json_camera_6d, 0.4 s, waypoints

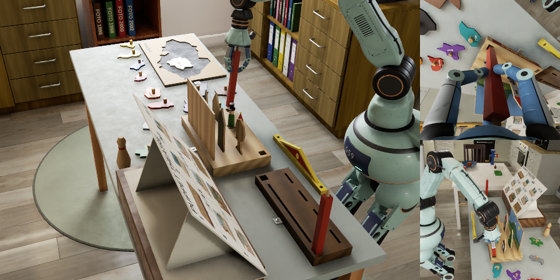R 87 -261 1798, -12 92 38, 35 40 -85, 13, tips 0 -10 143, 16 7 144, -15 6 144. Base. Camera 1878, 1 -82 -58
{"arm": {"position": [0.087, -0.261, 1.798], "rotation": [0.930, -0.034, 0.365, 0.348, 0.397, -0.850], "gripper": 0.013, "thumb": [0.000, -0.010, 0.143], "index": [0.016, 0.007, 0.144], "middle": [-0.015, 0.006, 0.144]}, "base": [0.000, 0.000, 0.000]}

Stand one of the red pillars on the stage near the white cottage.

{"arm": {"position": [0.085, -0.256, 1.806], "rotation": [0.926, -0.035, 0.376, 0.362, 0.368, -0.856], "gripper": 0.014, "thumb": [0.000, -0.007, 0.141], "index": [-0.018, -0.001, 0.121], "middle": [0.020, 0.000, 0.121]}, "base": [0.000, 0.000, 0.000]}
